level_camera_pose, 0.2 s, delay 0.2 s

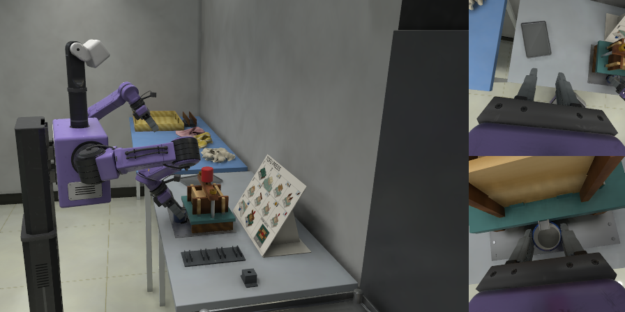R -199 706 1606, 58 80 15, 26 0 -97, 53. L -365 441 1995, 56 82 13, 23 0 -97, 38. Base. Camera 1526, 1 27 96, 100 -3 0
R450676651558580515526500403053 L409610749556582513523500403038 B500500500

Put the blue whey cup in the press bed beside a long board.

R450677652558580516526500403070
